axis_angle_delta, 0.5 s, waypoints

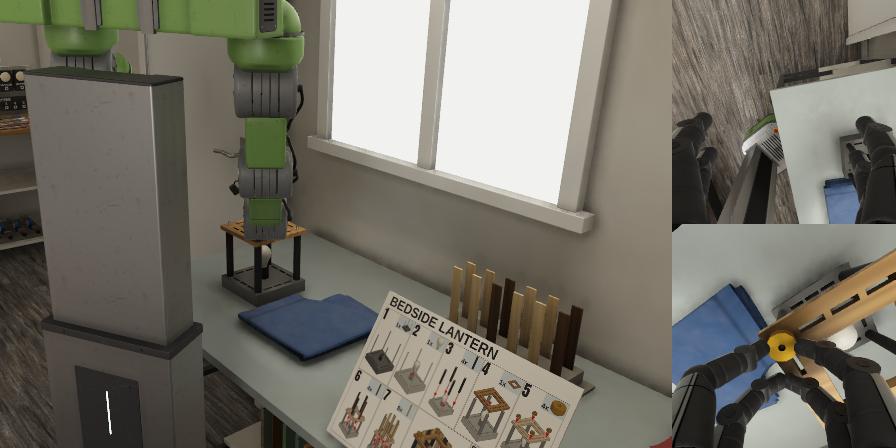R 464 -14 204, 0 0 -100, 85 52 0, 19, tips 18 -19 146, 18 16 145, -18 5 146, -18 -4 146. L 469 422 341, 0 -1 -100, 75 -66 0, 126, tips 18 74 147, 18 -74 147, -18 -74 147, -18 74 147. Base. Camera -1012 -714 826, 89 30 -34, 34 -94 4

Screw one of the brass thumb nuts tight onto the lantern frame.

right position: -0.3 -0.2 0.0; rotation: 0.00 0.02 -1.00 15.6; gripper: 0.5; thumb: 0.0 2.7 -1.4; index: -0.2 -3.4 -2.0; middle: 0.0 -3.5 -2.5; ring: 0.0 3.5 -2.5
left position: 0.1 0.0 0.0
base: 0.0 0.0 0.0
